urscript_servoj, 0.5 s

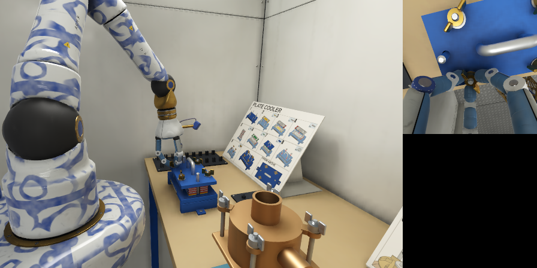R joints -68 26 -43 124 20 34 161, 398 177 948, 10 -6 -99, -85 -53 -6, 15, tips 0 -16 146, 15 8 146, -12 7 146. Torso joints 575. Base. Camera 53 -462 1232, 56 79 -25, 82 -57 2
servoj([-1.1917, 0.4477, -0.7453, 2.1708, 0.3526, 0.5987, 2.8060])
rq_move(228)
set_thumb([0.000, -0.016, 0.146])
set_index([0.015, 0.008, 0.146])
set_middle([-0.012, 0.007, 0.146])
set_torso([0.575])
set_base([0.000, 0.000, 0.0000])

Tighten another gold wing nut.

servoj([-1.2401, 0.4524, -0.8084, 2.1715, 0.3828, 0.6171, 2.7697])
rq_move(211)
set_thumb([0.000, -0.021, 0.146])
set_index([0.018, 0.010, 0.146])
set_middle([-0.018, 0.011, 0.146])
set_torso([0.576])
